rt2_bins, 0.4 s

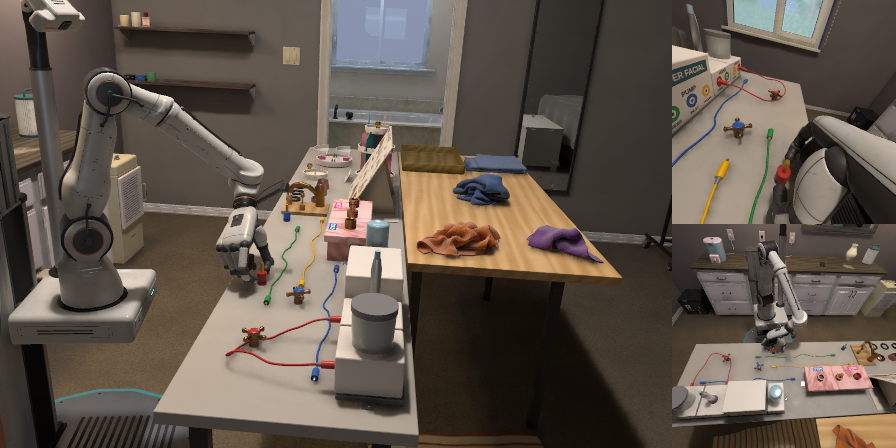R 496 -11 15, 33 -15 -93, -42 -91 0, 24, tips 24 34 155, 24 98 156, 9 62 105, -14 57 94, -30 56 84. Base. Camera 547 -1403 672, 9 94 -34, 100 -8 4

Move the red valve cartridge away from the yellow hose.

0 128 128 125 128 128 128 209 128 128 128 128 128 128 128 128 128 128 128 128 128 128 128 128 128 128
